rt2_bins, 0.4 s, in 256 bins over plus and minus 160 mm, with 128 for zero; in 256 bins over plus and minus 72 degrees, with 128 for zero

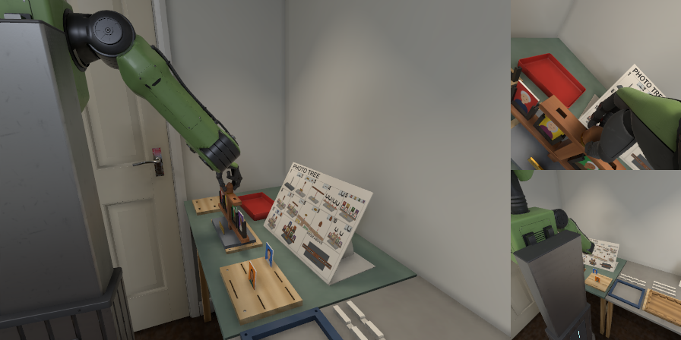R 340 -446 201, -12 -3 -99, 27 -96 0, 20, tips 15 29 124, 25 63 125, 5 65 125, -10 42 56. Base. Camera -659 -306 558, 93 -23 -28, -25 -97 -3

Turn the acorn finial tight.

0 128 128 127 130 119 102 242 128 128 128 128 128 128 128 128 128 128 129 127 128 128 128
